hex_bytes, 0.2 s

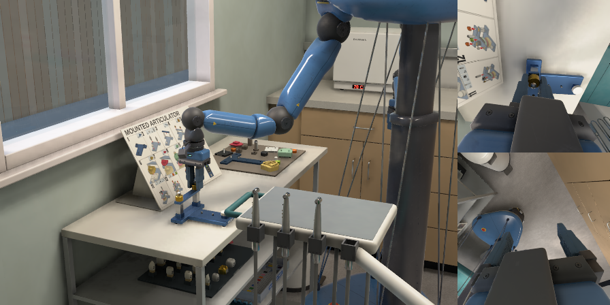R 771 680 2658, 0 100 0, 82 0 57, 94. L -117 672 1859, 1 100 0, 85 0 -53, 24. Base. Camera 1563, 0 29 96, 100 1 0

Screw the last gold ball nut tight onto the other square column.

8008008008008008000007FF7FC8038127EFBB9A2B800800800
